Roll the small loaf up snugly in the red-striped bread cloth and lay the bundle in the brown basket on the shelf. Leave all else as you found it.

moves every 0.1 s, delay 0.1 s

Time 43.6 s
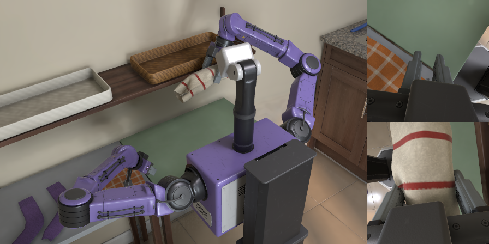C537 R512689578460588475447500585076e605683579 L449768533532582548584500446022e411701428

R500496500e499498501 L500496500e500496500
R500489500e499491501 L500489500e500489500
R500480500e499482501 L500480500e500480500
R500472499e499474500 L500472499e500474499
R500465499e498468499 L500466499e501471498
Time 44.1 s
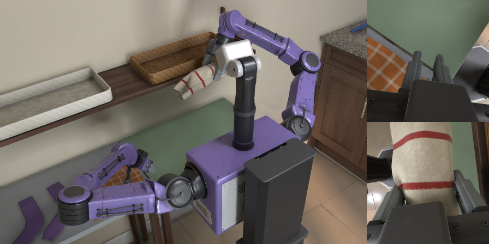C537 R512685578460588475447500585076e605681579 L449764533532582548584499446022e411698428

R500466499e498468499 L500466499e501471499
R500468500e499470499 L500469500e500471500
R500471500e499472500 L500471500e500472500
R501473500e500473500 L500473500e500472500
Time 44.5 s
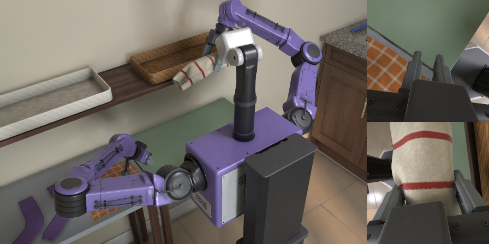C537 R512675577460588475447500585076e605671579 L449754533532582548584500446022e412689428

R501474500e500473500 L500473500e500473500
R501474500e500473500 L501474500e500473500
R500473500e500473500 L501473500e500474500
R500473500e499473500 L500474500e500474500
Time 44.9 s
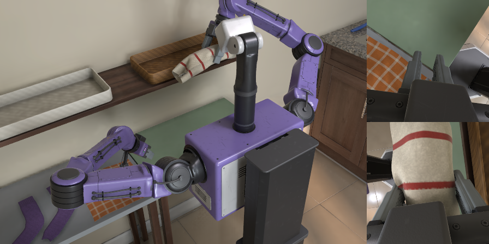C537 R512666578460588475447500585076e605663579 L449745533532582548584500446022e412680428

R500476500e500475501 L500477500e500474501
R500483500e502480502 L500484500e499477502
L500491500
hold
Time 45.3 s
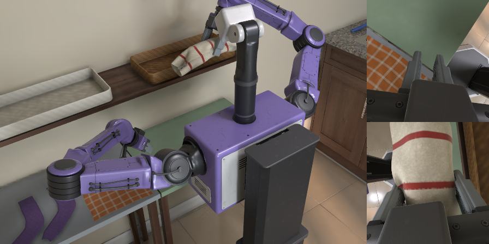C537 R512660578460588475447500585076e605655579 L449739533532582548584500446022e412672428

hold
hold
hold
R488499519
R476500538
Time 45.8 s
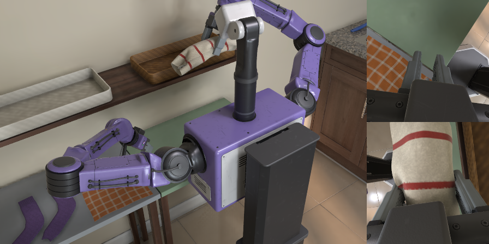C537 R512659578460588475447500585076e605654579 L449738533532582548584500446022e411671428

R466501555
R462503562e448497509
R461503564e441499508
R462505563
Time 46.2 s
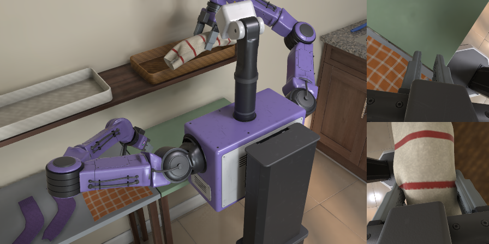C537 R504659591460588475447500585076e594652581 L449738533532582548584500446022e411671428

R465512557
R470521550
R476531539
R483537529
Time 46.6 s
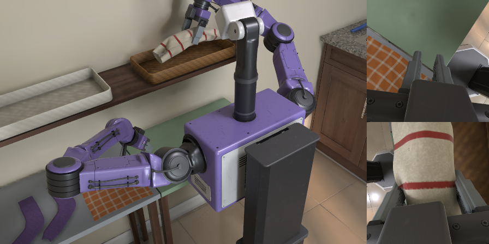C537 R492662609461588474447501585076e576653582 L449738533532582548584500446022e411671428

R489541519
R493542513
R495543510e504521510
R496540508500500500500e504522509
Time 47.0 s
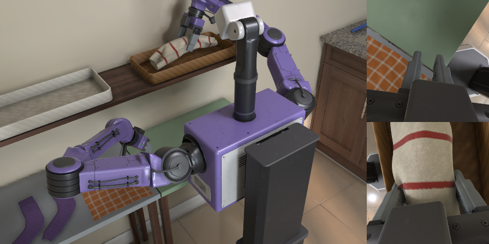C537 R487674617460588475447500585076e571658583 L449738533532582548584500446022e411671428

R496529506
R498516503
hold
hold
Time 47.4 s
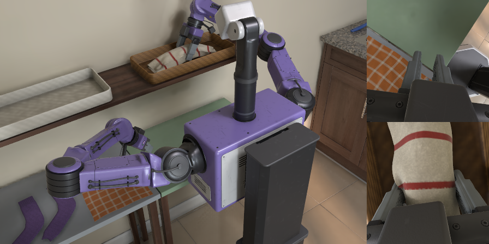C537 R486685619461588475447501585076e572663586 L449738533532582548584499446022e411671428

hold
hold
R500500500
R500502500
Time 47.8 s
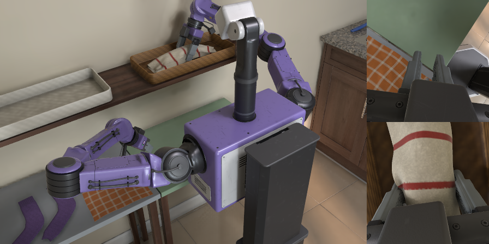C537 R486685619461588475447500585076e572663586 L449738533532582548584500446022e411671428

R500504500
R500506500
R500507500
R500508500
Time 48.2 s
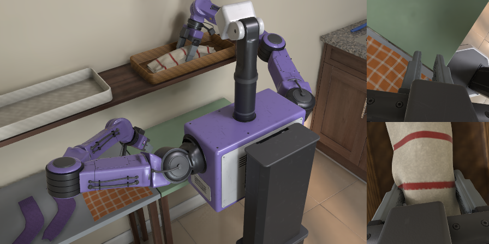C537 R486687619460588475447500585076e572664586 L449738533532582548584500446022e411671428

R500508500
R500500500
R500499500
hold
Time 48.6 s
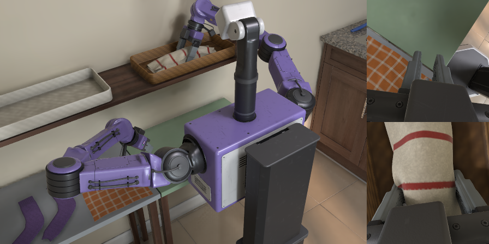C537 R486687619460588475447500585076e573664586 L449738533532582548584500446022e411671428

hold
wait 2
R500499499500500500518
hold
hold
